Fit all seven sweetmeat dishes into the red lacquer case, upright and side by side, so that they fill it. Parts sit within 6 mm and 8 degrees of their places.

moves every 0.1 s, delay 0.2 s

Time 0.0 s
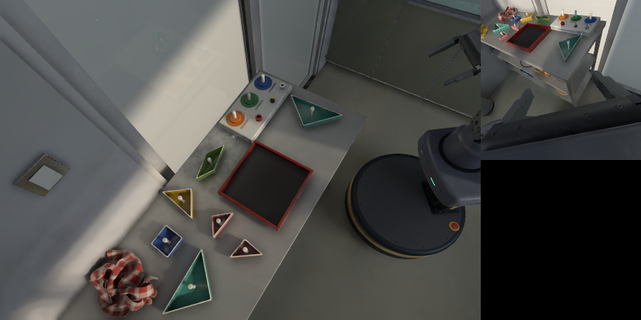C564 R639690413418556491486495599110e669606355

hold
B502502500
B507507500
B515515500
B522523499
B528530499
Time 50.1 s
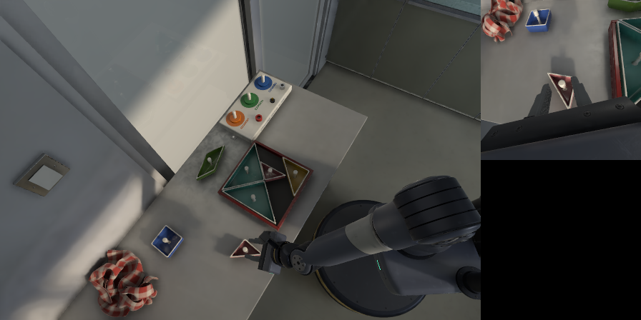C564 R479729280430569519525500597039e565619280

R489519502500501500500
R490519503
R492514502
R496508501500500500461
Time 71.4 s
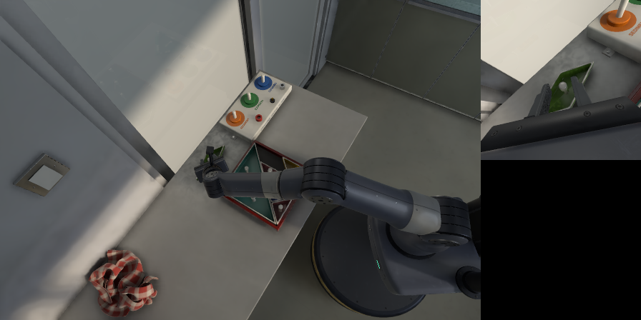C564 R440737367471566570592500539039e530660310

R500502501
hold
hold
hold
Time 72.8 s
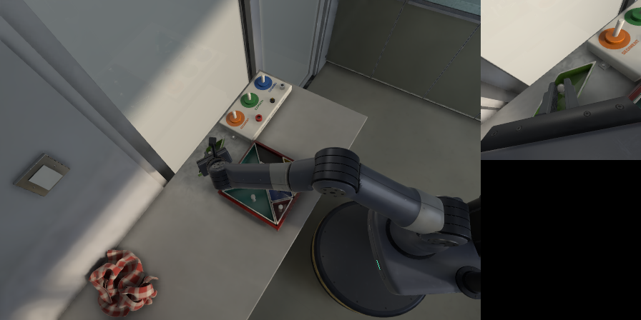C564 R446723368460565565585500552015e542640311

R531495499500481500500
R531497499500481500500
R531498499500482500500
R530499499500482500500
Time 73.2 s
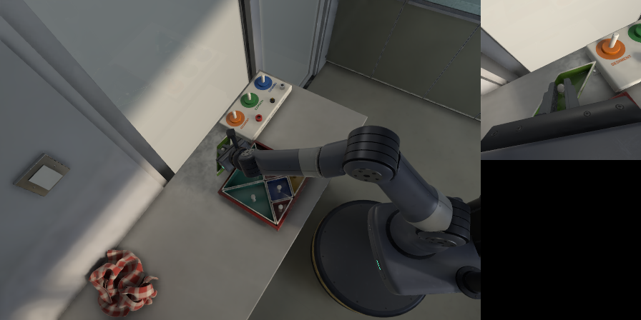C564 R460719367443564552567500574015e555628314

R529499499500481500500
R529500499500481500500
R529500499500482500500
R529500499499482499500
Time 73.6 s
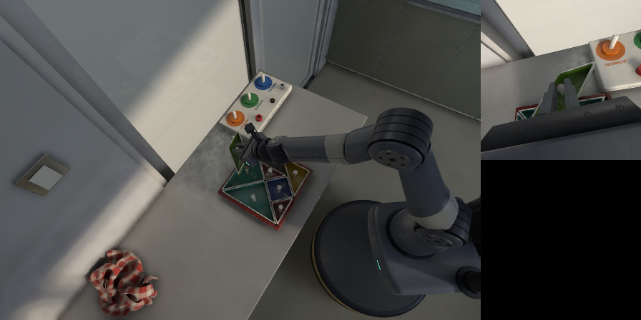C564 R472719367431563535544499590015e566622318

R528499499499481499500
R529500499500481500500
R530500499500481500500
R530502499500482500500
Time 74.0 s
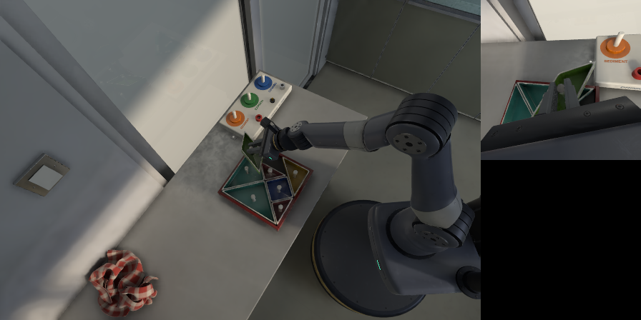C564 R485719366425564513517499599015e574619323

R527510499500484500500
R521517499500487501500
R511517499500493500500
R504512499
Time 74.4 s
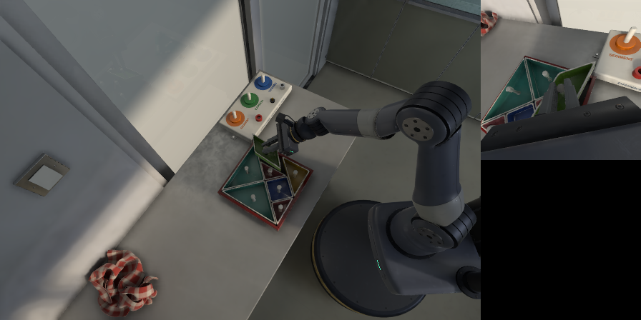C564 R497723365424564494491498600015e577621330

R501506499
hold
hold
hold
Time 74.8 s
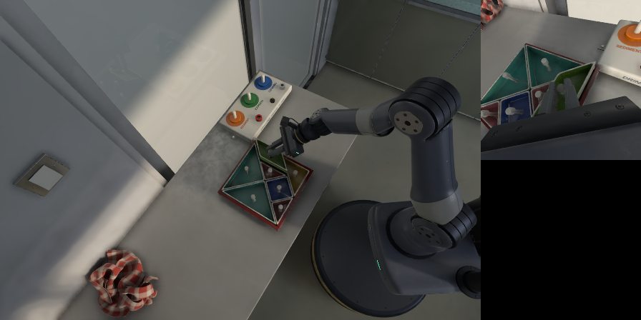C564 R499727365424564492488498599015e576622332

R500500500
R500501499
R500502499500499500500
R500504499
R500505500
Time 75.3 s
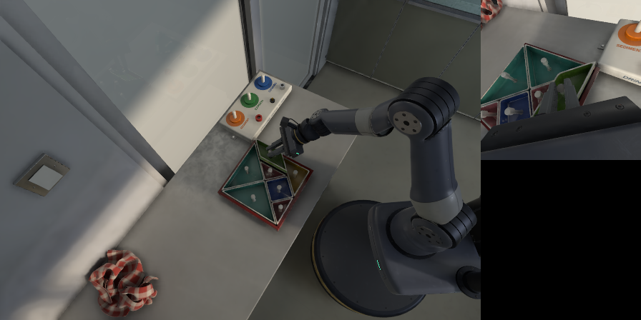C564 R499728365424564491487498599015e576623332

R501505500
R501504500
R501505499
R501505499
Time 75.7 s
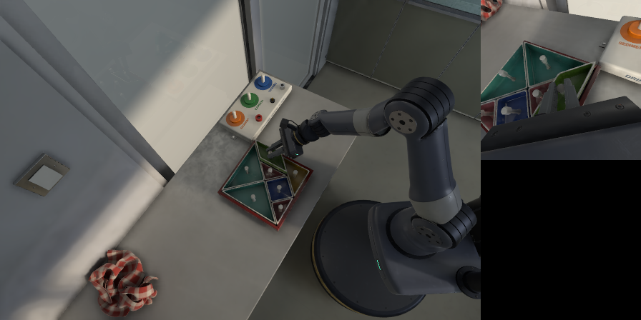C564 R499730365424564491487498599015e575624334

R501505499
R500505500
R500505500
R500504500
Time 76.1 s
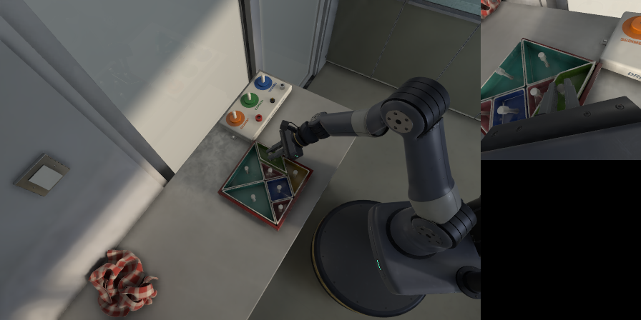C564 R499733365424564491487498599015e574626335

R501504499
R501504499
R501504500
R500502500
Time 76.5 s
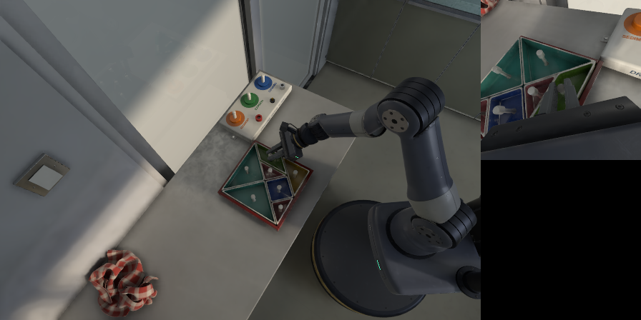C564 R499735365424564491487498599015e573627336

R500501500
hold
hold
hold
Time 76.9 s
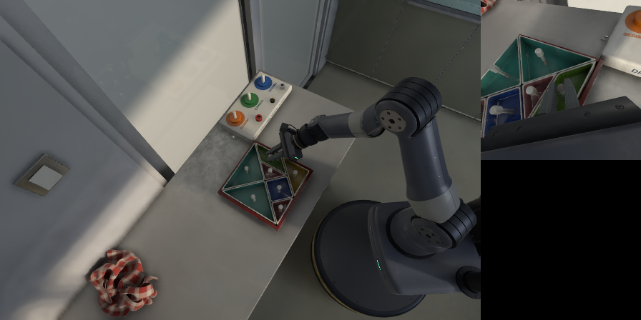C564 R498736365424564491487498599015e572627337

hold
R501500499
hold
hold
R501500499500500500512
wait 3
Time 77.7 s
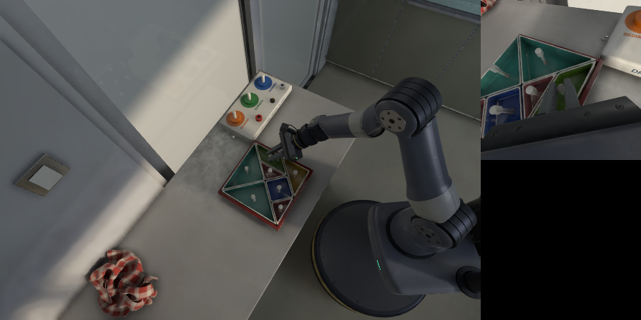C564 R499737365424564491487498599024e572627337

R500496500
R500488500
R501477500500500500511
R502467500
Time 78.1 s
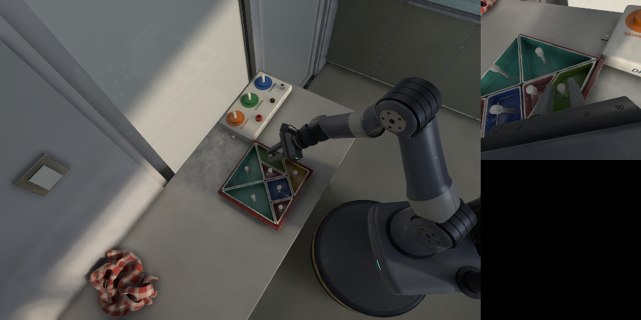C564 R499736365424564491487498599027e573626336

R505460501
R509456501
R517457502500500501500
R528466504
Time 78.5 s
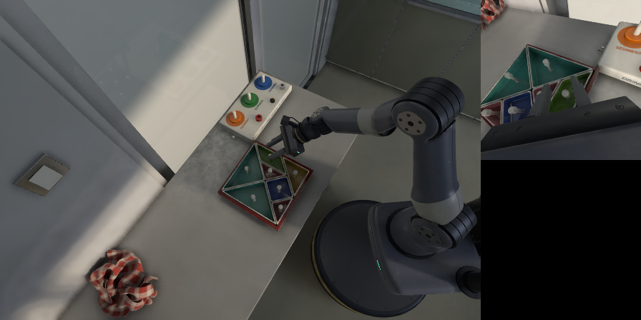C564 R500721365424565491487498599038e581618327

R537477505
R539489505
R535497504
R527501503
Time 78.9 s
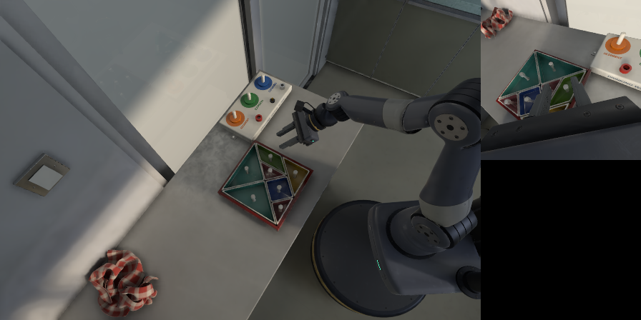C564 R513708367424564491487498599038e593612321

R517501502
R507500501
R502500500
hold
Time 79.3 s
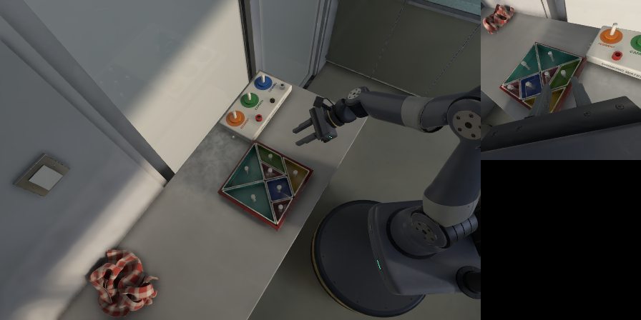C564 R523708368424564491487498599038e596611320

hold
hold
hold
hold
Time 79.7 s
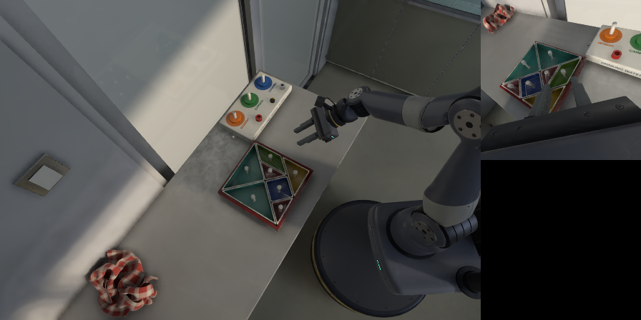C564 R524708368424564491487498599038e596611320

hold
hold
hold
hold
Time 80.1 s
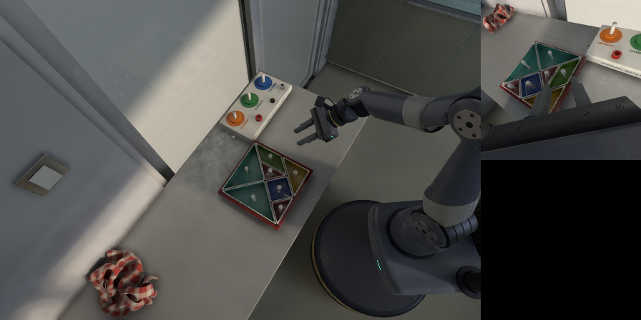C564 R524708368424564491487498599038e596611320

done
